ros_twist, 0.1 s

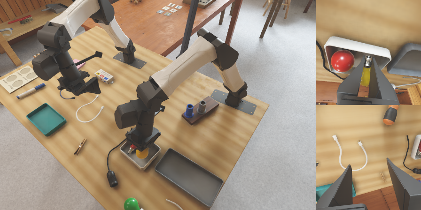R 412 -193 127, 2 24 -97, -1 97 24, 75. L 457 110 32, 32 3 -95, 4 100 5, 16. Camera 733 351 696, -53 -37 -77, -54 84 -3

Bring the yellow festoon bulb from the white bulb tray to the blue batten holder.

right_twist: {linear: {x: -0.018, y: 0.081, z: 0.015}, angular: {x: 0.21, y: 0.05, z: 0.02}}
right_gripper: {position: 0.075}
left_twist: {linear: {x: -0.047, y: 0.009, z: 0.157}, angular: {x: 0.22, y: -0.32, z: -0.21}}
left_gripper: {position: 0.011}
